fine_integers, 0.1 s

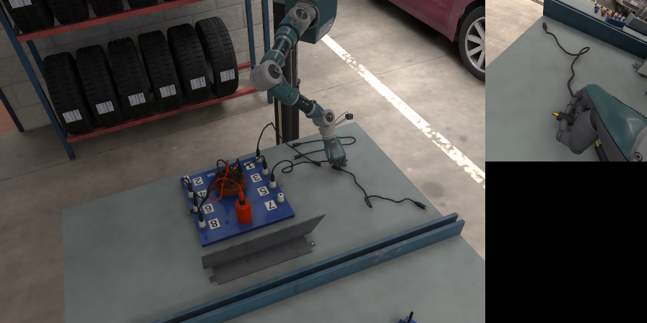R 402 -361 -1, 7 28 -96, 71 -68 -15, 4, tips 19 31 108, 18 57 109, 6 43 66, -10 40 60, -21 41 54. Base. Camera 941 -1623 1283, -48 55 -68, 80 59 -9
40232,-36126,-97,-26697,-11112,-2577,379,1885,3105,10809,1829,5665,10919,643,4302,6646,-974,4006,6009,-2116,4075,5420,0,0,0

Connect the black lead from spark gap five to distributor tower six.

40149,-36070,2858,-26677,-11105,-2597,0,1786,3903,10208,2029,4515,10220,641,4310,6443,-975,4055,5738,-2112,4120,5219,-6,-9,-3
